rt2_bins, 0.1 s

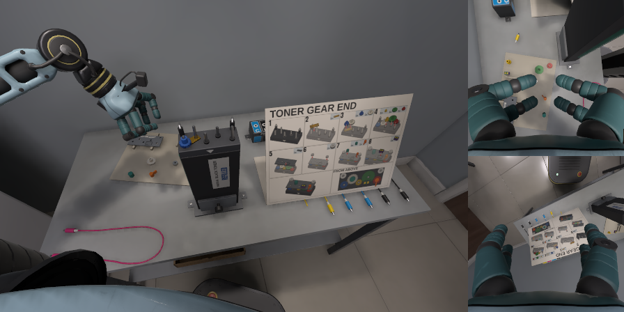R 362 -249 496, 0 0 -100, 0 100 0, 112, tips 19 -66 131, 19 66 131, -19 66 131, -19 -66 131. L 433 310 232, 14 -46 -88, -95 -30 1, 23, tips 19 20 109, 19 -20 109, -19 -20 109, -19 20 109. Base. Camera 125 19 599, 59 15 -79, 25 -97 0

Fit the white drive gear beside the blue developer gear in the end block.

0 128 128 128 128 128 128 0 128 128 128 128 128 128 128 128 128 128 128 128 134 139 108 128 128 137 202 128 128 128 128 128 128 128 128 128 128 128 128 128 128 128
